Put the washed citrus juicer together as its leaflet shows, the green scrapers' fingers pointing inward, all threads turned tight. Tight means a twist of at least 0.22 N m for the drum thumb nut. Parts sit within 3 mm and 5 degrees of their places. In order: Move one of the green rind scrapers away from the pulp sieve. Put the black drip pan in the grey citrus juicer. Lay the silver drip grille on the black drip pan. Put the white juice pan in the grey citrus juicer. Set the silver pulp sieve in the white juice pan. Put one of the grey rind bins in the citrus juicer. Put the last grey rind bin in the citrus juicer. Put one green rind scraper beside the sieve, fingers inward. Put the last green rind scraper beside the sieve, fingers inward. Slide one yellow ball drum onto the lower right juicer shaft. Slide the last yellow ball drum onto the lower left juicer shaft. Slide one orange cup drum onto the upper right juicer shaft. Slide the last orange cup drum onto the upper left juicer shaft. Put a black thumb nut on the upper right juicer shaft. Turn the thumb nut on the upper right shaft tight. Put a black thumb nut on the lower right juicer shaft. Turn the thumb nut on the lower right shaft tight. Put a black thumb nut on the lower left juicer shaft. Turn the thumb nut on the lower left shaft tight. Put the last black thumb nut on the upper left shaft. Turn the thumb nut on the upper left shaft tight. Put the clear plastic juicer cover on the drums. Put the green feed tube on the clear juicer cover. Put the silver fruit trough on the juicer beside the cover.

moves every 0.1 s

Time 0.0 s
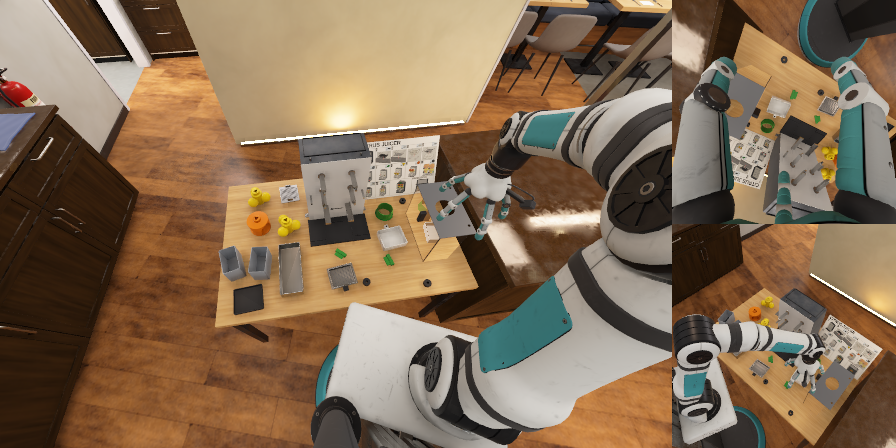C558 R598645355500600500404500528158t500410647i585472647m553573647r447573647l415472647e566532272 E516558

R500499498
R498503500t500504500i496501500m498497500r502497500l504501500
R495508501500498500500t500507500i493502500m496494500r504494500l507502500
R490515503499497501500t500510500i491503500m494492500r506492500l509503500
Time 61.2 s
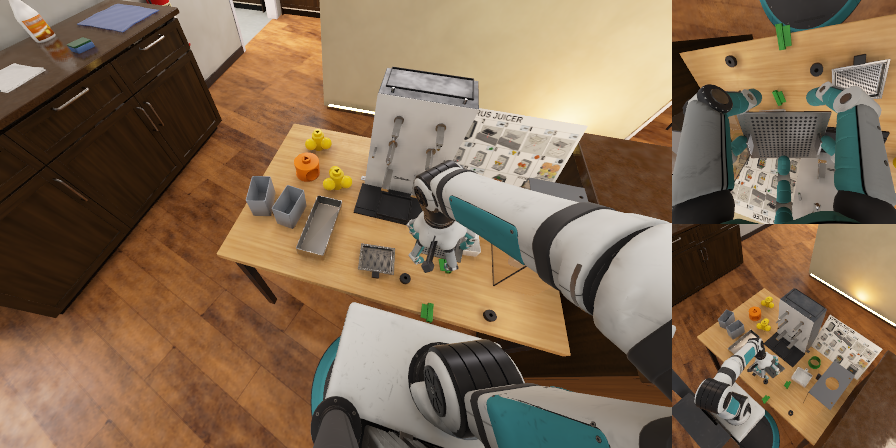C558 R569642323531595503479503598094t500446647i551484646m534546647r468543646l445482647e559530235 E516558

B494492500
B494492500
B494493500
B495494500
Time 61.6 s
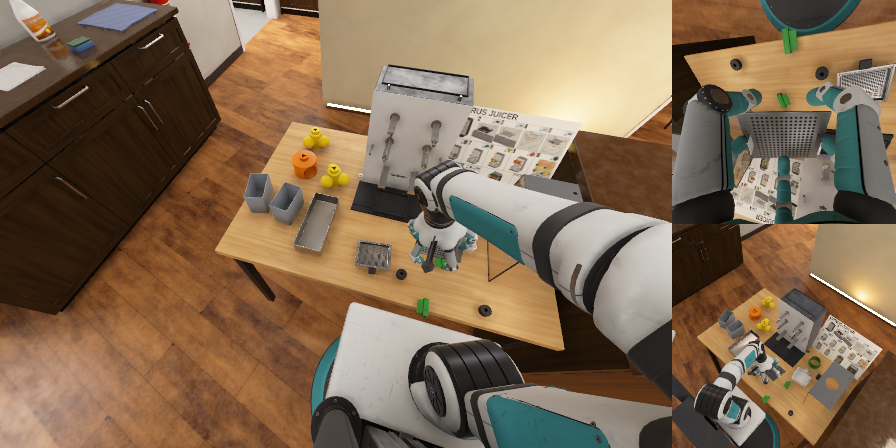C558 R569642323531595503479503598094t500446647i551484646m534546647r468543646l445482647e559530235 E516558

B495494500
B495494500
B496495500
B497495500
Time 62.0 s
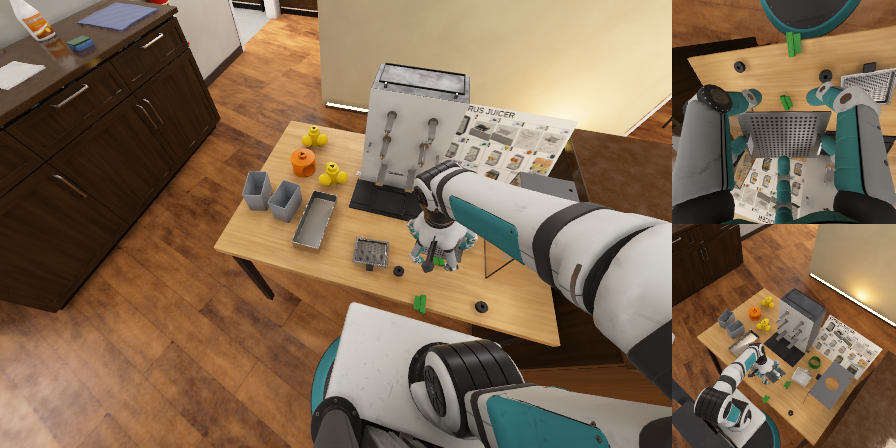C558 R569642323531595503479503598094t500446647i551484646m534546647r468543646l445482647e560530235 E516558

B497496500
B497497500
hold
B499499500
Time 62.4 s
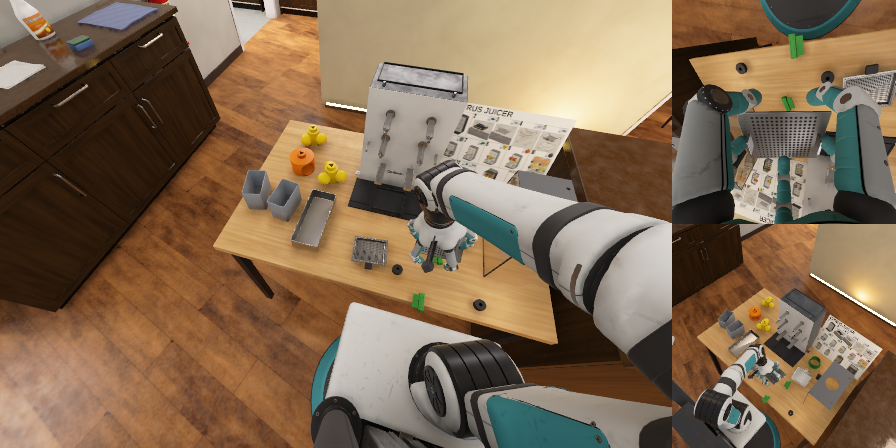C558 R569642323531595503479503598094t500446647i551484646m534546647r468543646l445482647e560530235 E516558

hold
hold
hold
R498505506501499501500
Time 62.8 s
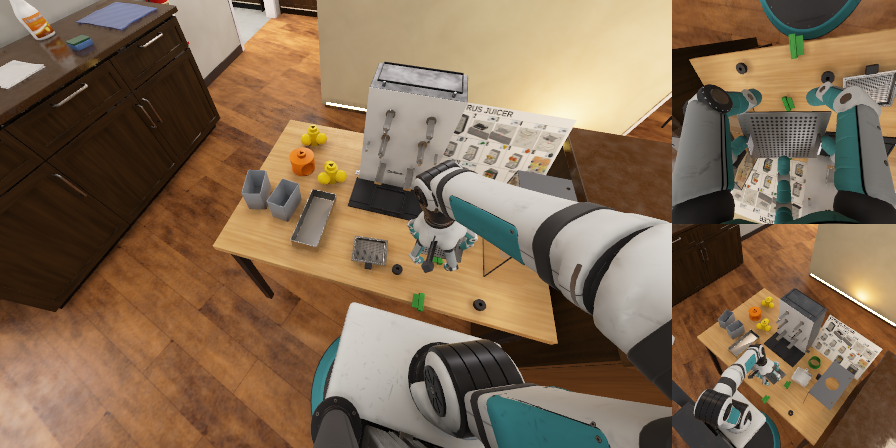C558 R569643323531595504479503598094t500446647i551484646m534546647r468543646l445482647e560530235 E516558

R495511513501499502500
R491518522502498503500
R488524528503497504500
R486529534504497505500
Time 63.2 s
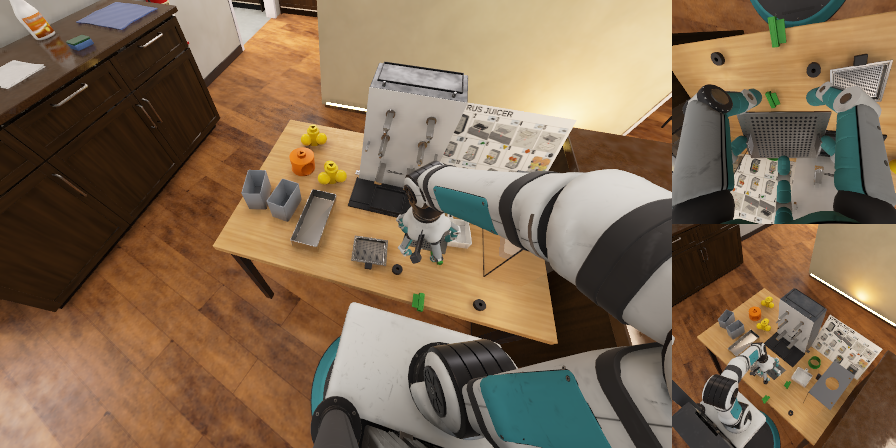C558 R565650332527596507476500597094t500446647i551484646m534546647r468543646l445482647e558529248 E516558

R484533537505497506500
R483535539505496507500
R482535539505496506500
R483535539506496506500
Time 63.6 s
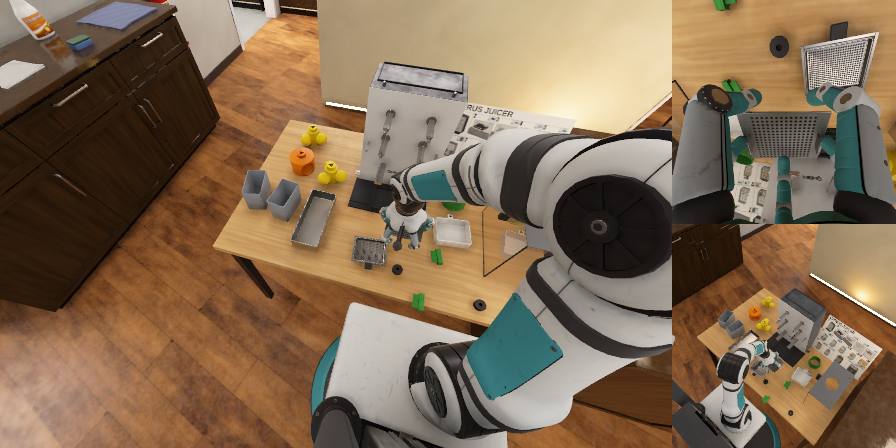C558 R556668352517597514471491595094t500446647i551484646m534546647r468543646l445482647e555531271 E516558

R484535540506496506500
R487533540506496505500
R490529540506497504500
R495523539506498503500
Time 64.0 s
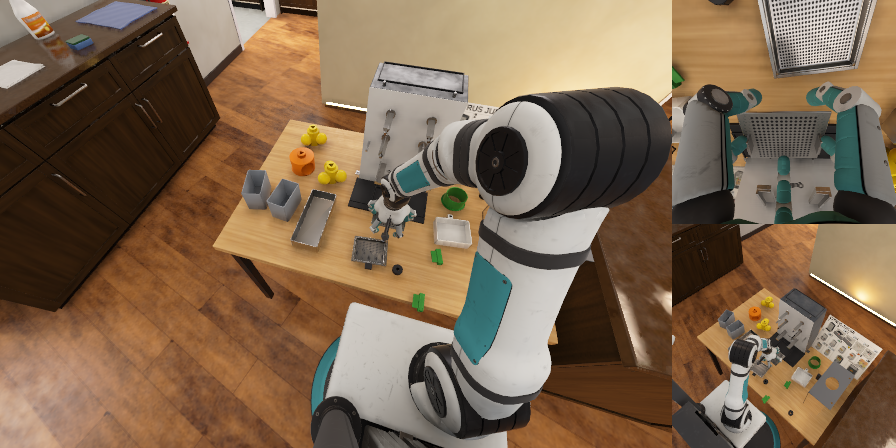C558 R550683370510597522467482593094t500446647i551484646m534546647r468543646l445482647e552540292 E516558

R500517537505498502500
R504511531
R506506525502499501500
R505502518
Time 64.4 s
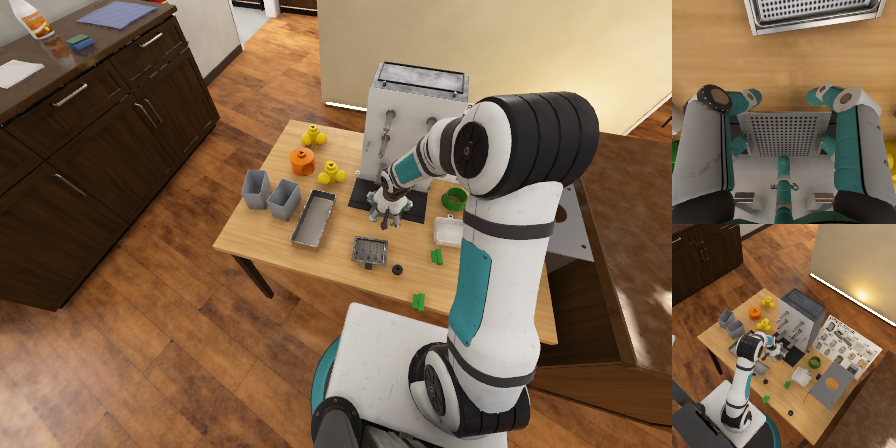C558 R551688383508596526466478591094t500446647i551484646m534546647r468543646l445482647e553547303 E516558

R504500512
R502499505
hold
hold
R501499499
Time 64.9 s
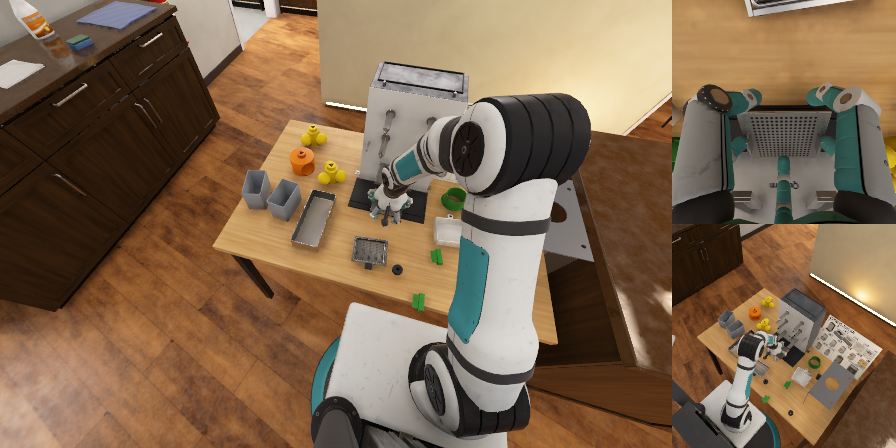C558 R552688386508596526466478591094t500446647i551484646m534546647r468543646l445482647e553548305 E516558

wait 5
R500498498
hold
hold
Rm467472487
hold
hold
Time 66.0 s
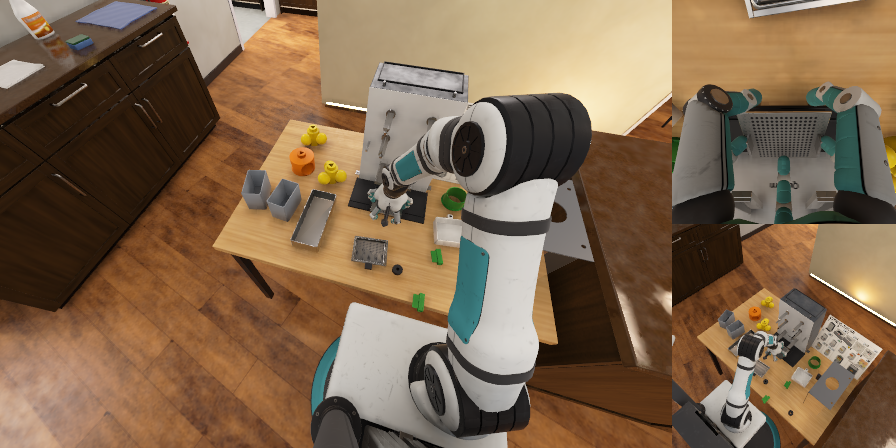C558 R552688385508596526466478591094t500446647i551484646m534547647r468543646l445482647e553548305 E516558

R501499501
R502500504
R503501508m467471487
R503502511501501500500
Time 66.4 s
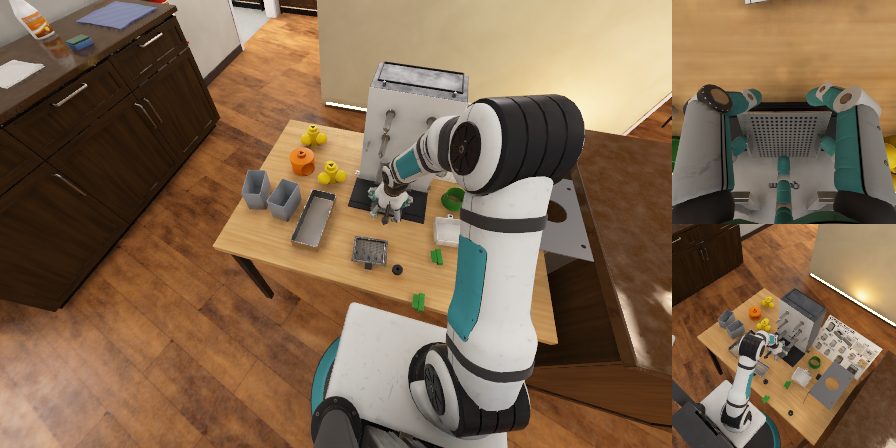C558 R552689388508596526466478591094t500446647i551484646m534547647r468543646l445482647e553550307 E516558

R504502513
R505503514
R505504512
R504505509
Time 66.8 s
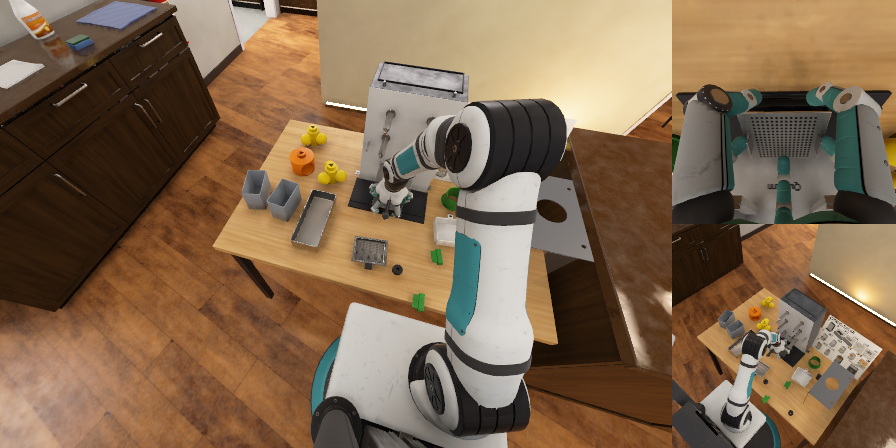C558 R554691394508596527466478592094t500446647i551484646m534547647r468543646l445482647e554553311 E516558

R502506505
R501506503
R501506501
R501505500
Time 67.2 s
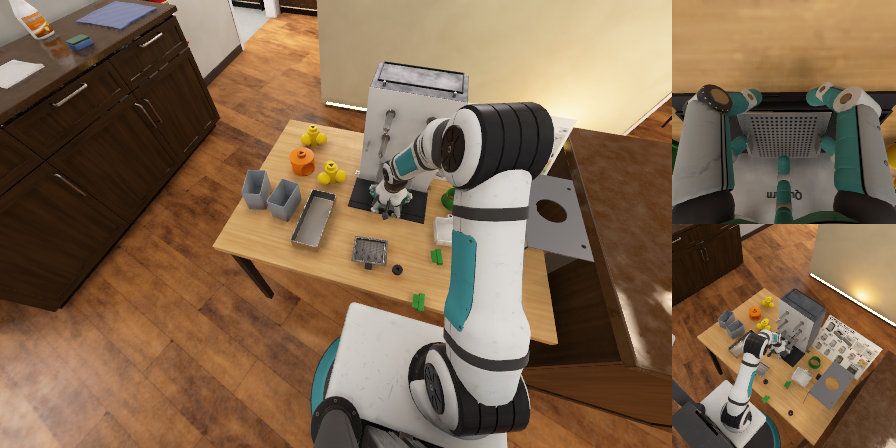C558 R555695396508596527467478592094t500446647i551484646m534547647r468543646l445482647e554556313 E516558

R500504499
R500503499
R501501499
R501500498
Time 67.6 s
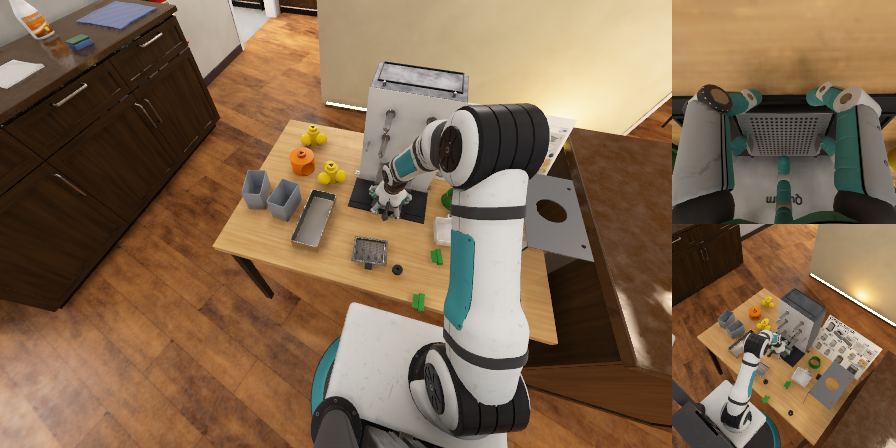C558 R555696396508596527467477591094t500446647i551484646m534547647r468543646l445482646e554557314 E516558

Rl538522487
hold
R501499498
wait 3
R500499498
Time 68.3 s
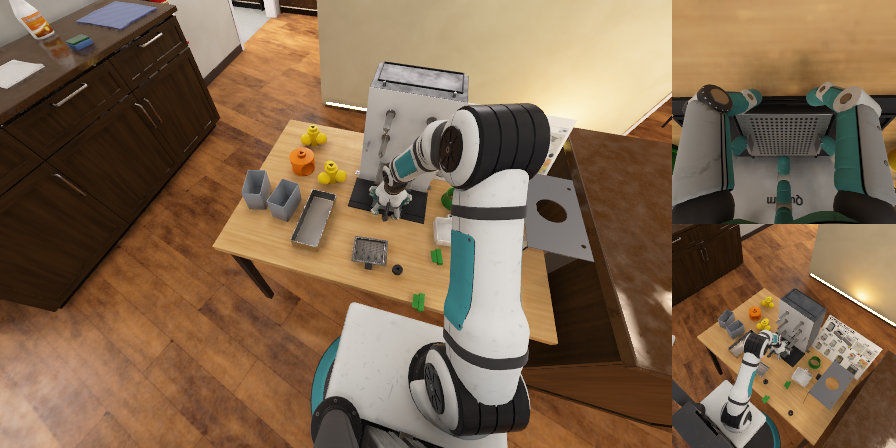C558 R555696396508596527467477591094t500446647i551484646m534547647r468543646l445482647e554557314 E516558

hold
R500499498m468471487
hold
Rl538521487
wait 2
Rt500496500i504498500m470473489r498504500l535520489
Rt500492500i507497500m472476490r496507500l532519490
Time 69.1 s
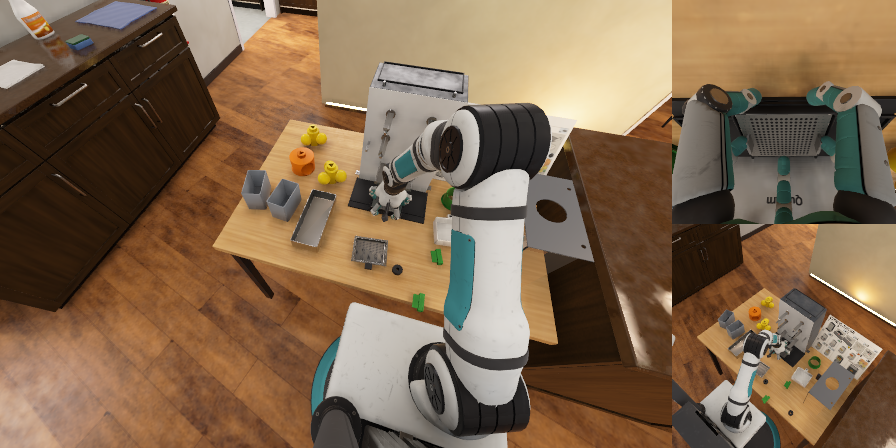C558 R554696395508596527466477591095t500446647i552483647m534547647r468544646l445483647e554557314 E516558

Rt500489500i510497500m474479492r494509500l528518492
Rt500489500i511497500m476483495r493509500l524517495
Rm477484495r495506500l523516495
Rm479485496l521515496
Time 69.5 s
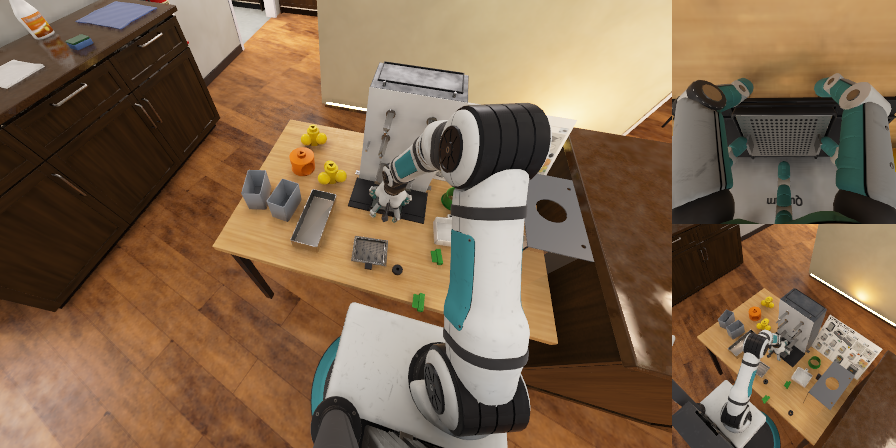C558 R554696395508596527467477591112t500433647i563480647m533548647r461554647l444484647e554557314 E516558

R501499499m480486496l520514496
Rm482487497l518513497
Rm483488497l517512497
Rm485489498l515511498
Rm486490498l514510498
Rm488490499l512509499
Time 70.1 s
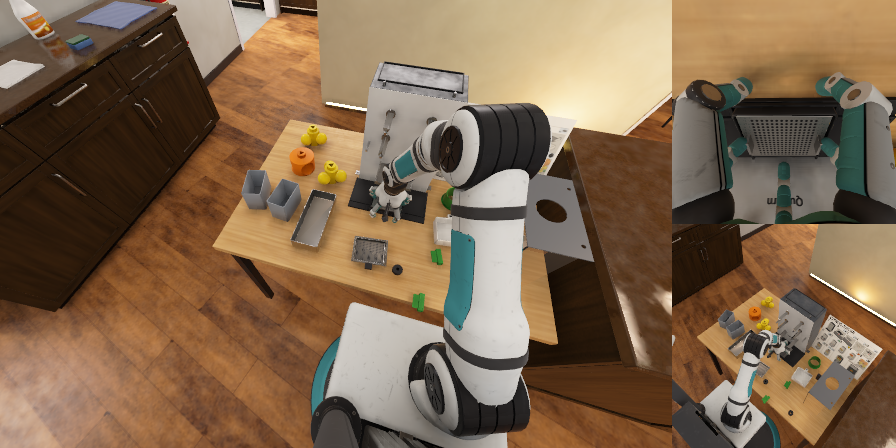C558 R555696395508596527467477592114t500432647i565479647m532550647r460555647l443484647e554557314 E516558

Rm489491499l511508499
Rm491492499l509507499
Rm492493499l508506499
Rm493494499l507505500
Rm495495499l505504500
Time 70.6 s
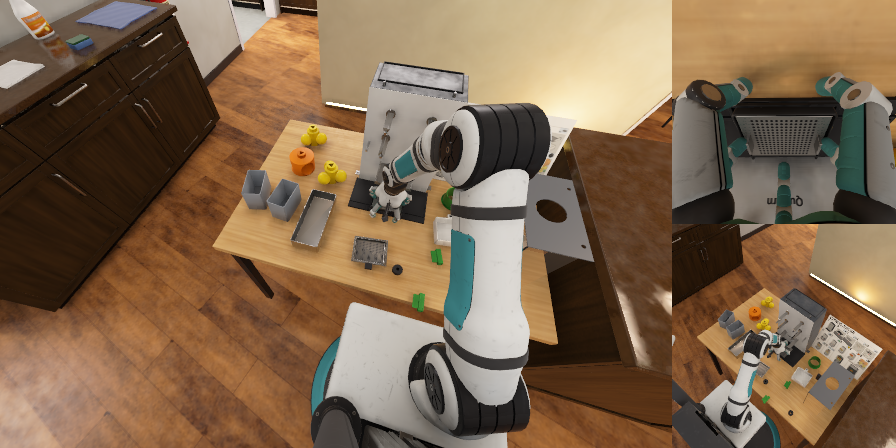C558 R555696395508596527467477591114t500432647i565479647m533550647r460555647l443484647e554557314 E516558

Rm496496500l504503500
Rm498498500l503502500
Rm499499500l502501500
Rm500499500l501500500
Rm501500500l499499500
Rm502501500l498499500
Rm503502499l497498499
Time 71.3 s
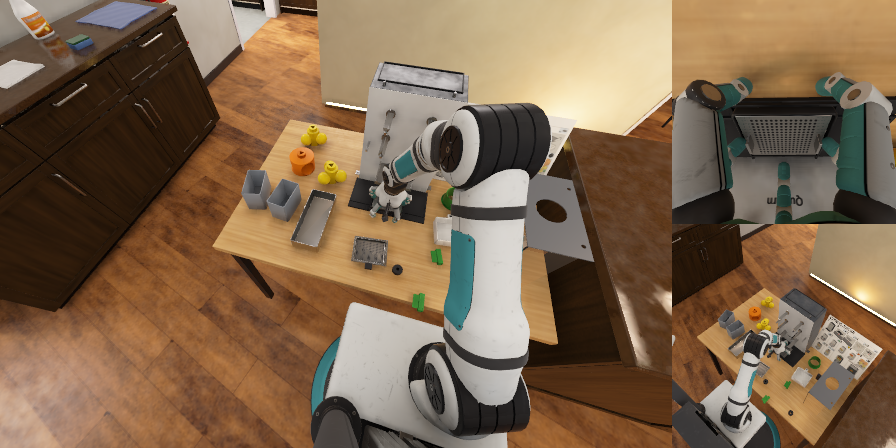C558 R555696395508596527467477591115t500432647i565479647m535550647r460555647l441483647e554557314 E516558

Rm504504499l496497499
Rm504504500l496497500
Rm503503500l496498500
Rm502502500
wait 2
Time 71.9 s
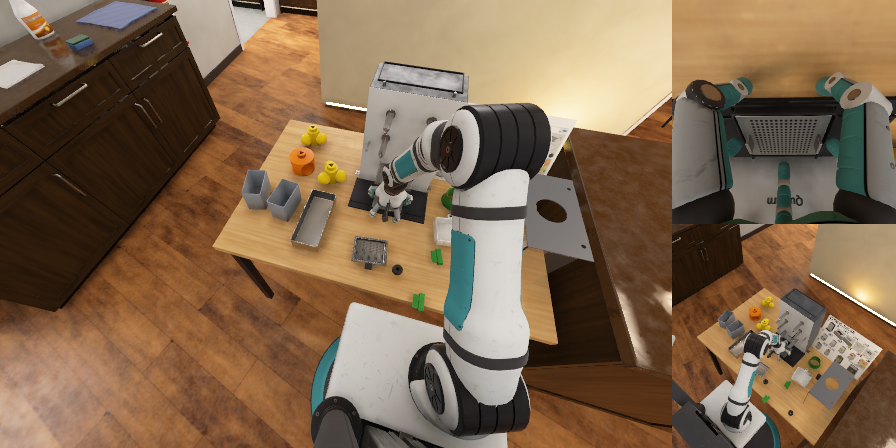C558 R555696395508596527467477591119t500432647i565479647m539555647r460555647l436480647e554557314 E516558

R499496497
R498493494
R497489488
R495487482
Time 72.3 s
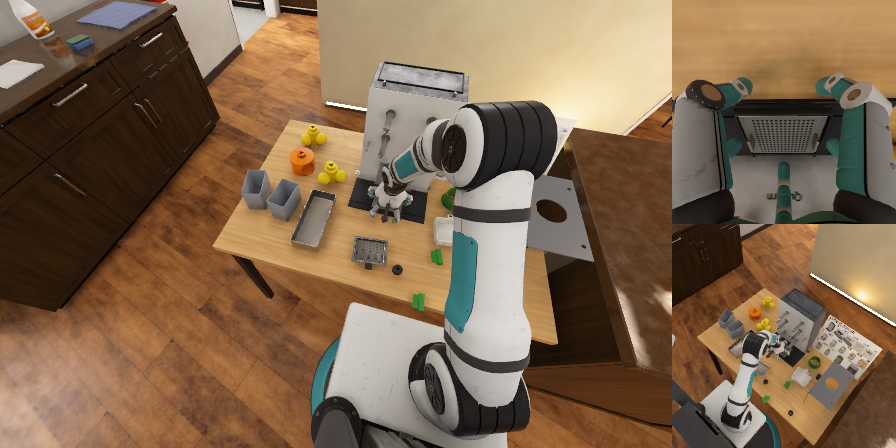C558 R554694392508596527466477591120t500432647i565479647m540555646r460555647l435479647e553554311 E516558

R493488476
R493489473
R494491476
R496494481
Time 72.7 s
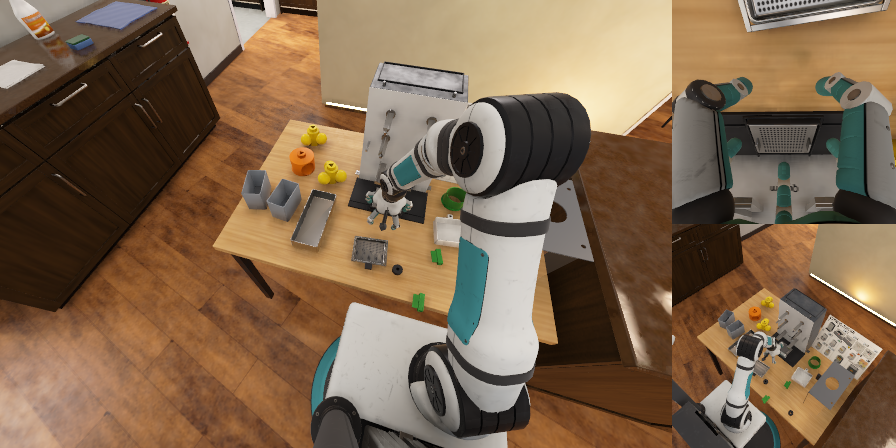C558 R550689382508596527466477591120t500432647i565479647m540555646r460555647l435479647e552548304 E516558

R498497489
hold
hold
hold
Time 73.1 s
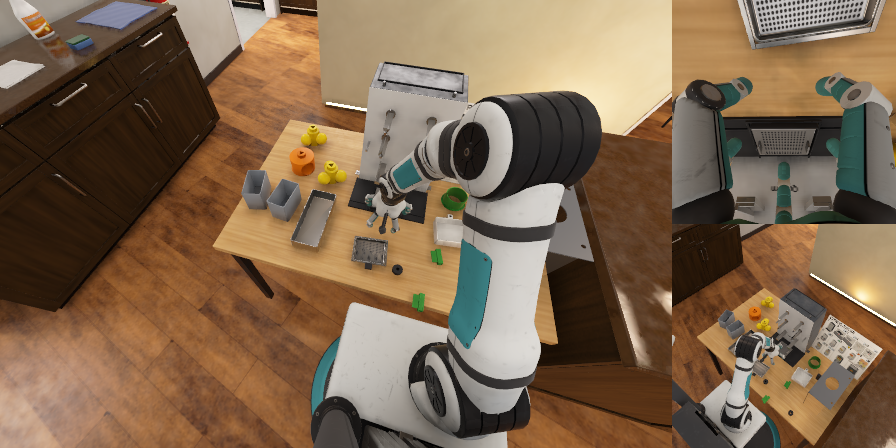C558 R550689380508596527467477591120t500432647i565479647m540555646r460555647l435479647e552546302 E516558

R504500495499502500500t500503500i498500500m499498500r501498500l501500500
R508501491498505500500t500506500i495501500m497495500r503496500l505501500
R514501488497509500500t500509500i492502500m495493500r505493500l508502500
R519501486496512500500t500510500i490503500m494491500r507491500l510503500
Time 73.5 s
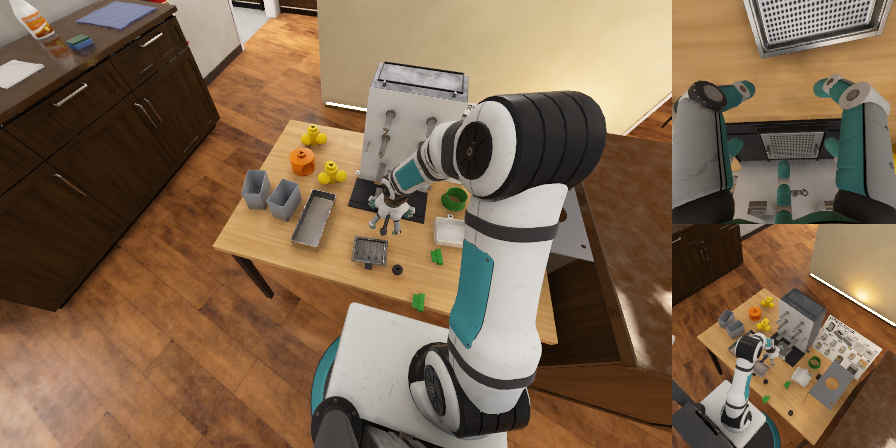C558 R552689377509597524472479594113t500436647i562480647m538552646r462552646l438480647e553546302 E516558

R523500486496514499500t500508500i489504500m493491500r507491500l511504500
R527499487496516498500t500505500i489504500m493490500r507490500l511504500
R530498489496517498500t500504500i489504500m493490500r507490500l511504500
R531497492497517498500t500507500i489504500m493490500r507490500l511503500
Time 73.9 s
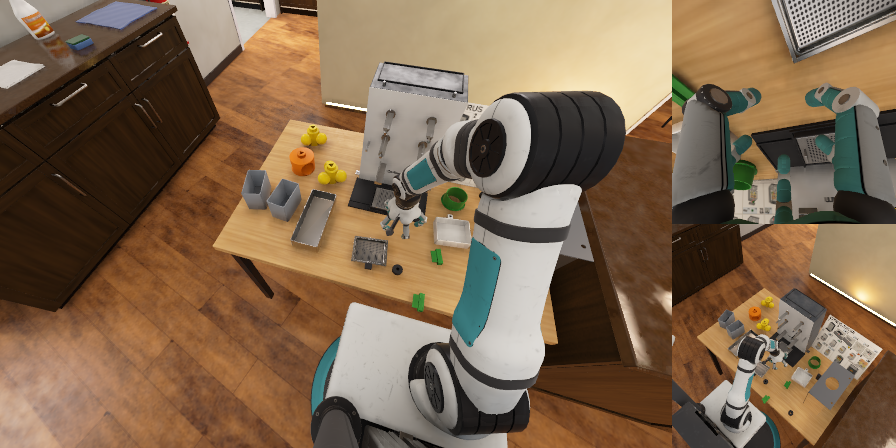C558 R563690371516598515494485599089t500445647i550484647m530542647r470542647l450484647e557546302 E516558

R532496494497517498500t500509500i489504500m493490500r507491500l512503500
R532495495497517497500t500511500i488504500m493490500r507491500l512504500
R532494497497517496500t500511500i488504500m493491500r507490500l512504500
R530494500497516497500t500511500i488503500m493491500r507490500l511504500
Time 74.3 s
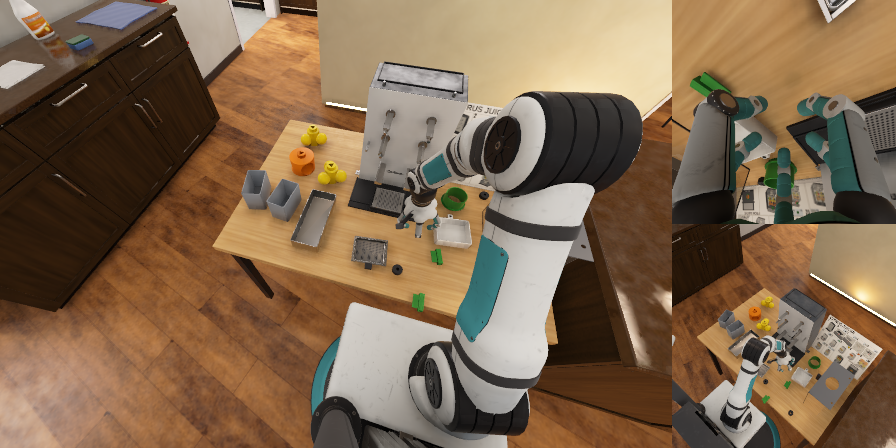C558 R579688369523597505522490597060t500458647i535489647m521529647r479529647l465489647e561547303 E516558

R527495501498515497500t500511500i489503500m493490500r507490500l511504500
R524495501499513497500t500511500i495502500m497496500r503496500l506502500
R518496501499510497500t500511500i495502500m497496500r503496500l506502500
R513497501499507498500t500503499i495502498m497496498r503496498l506502498
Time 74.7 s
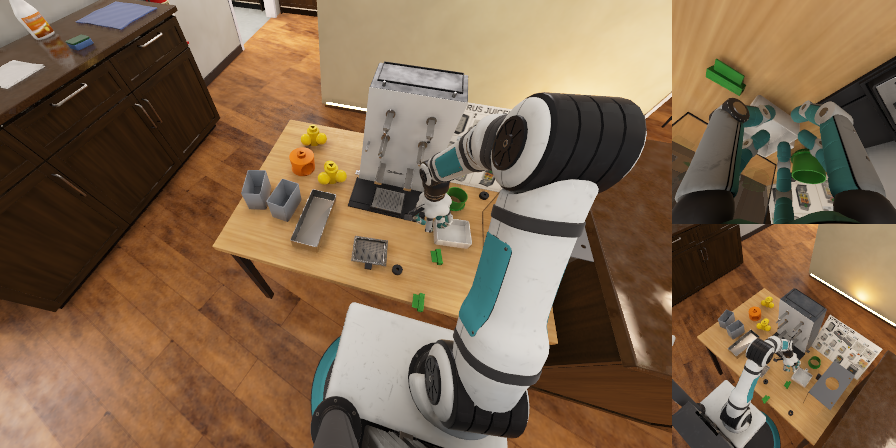C558 R589686369527596497541492591038t500471647i526492647m516521647r484521647l475492647e565548305 E516558

R506498501500504499500t500509495i482506492m489485492r511485492l517505492
R502499499t500502500i498501500m499498500r501498500l502500500
Rt500502499i498500499m499499499r501499499l502501499
Rt500508497i492503495m495493495r505493495l509503495
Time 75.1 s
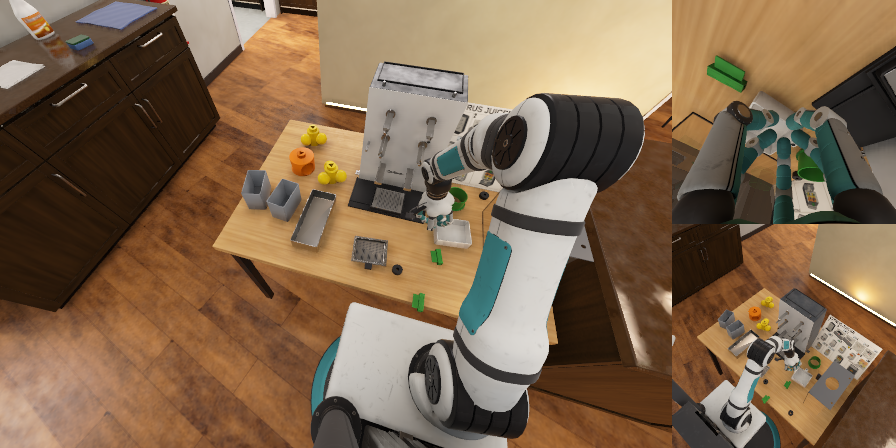C558 R591686370527596496544491589022t500477645i517495644m510514644r490514644l484494644e565549305 E516558

Rt500499501i504499502m503504502r498504502l496499502
Rt500498502i502499502m501502502r499502502l498499502
Rt500503499i495501498m497496498r503496498l504501498
Rt500500501i504498502m503504502r497504502l495498502
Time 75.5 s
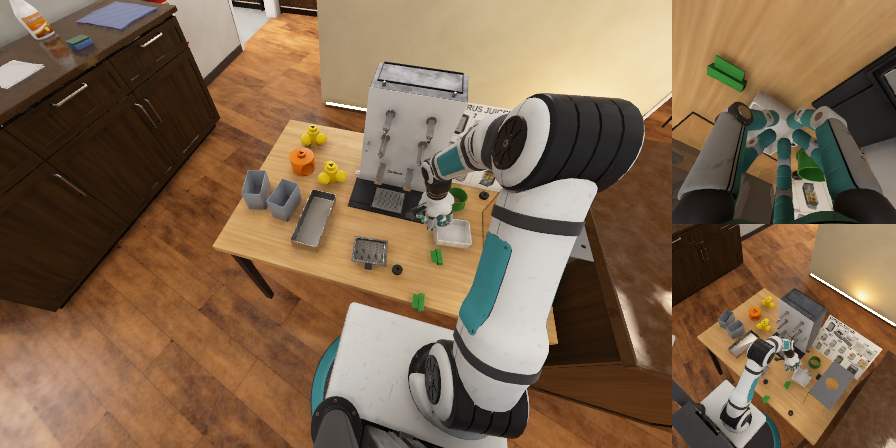C558 R591686370527596496544491589024t500477646i518494645m511515645r489515645l483494645e565549305 E516558

hold
hold
hold
Rt500499501
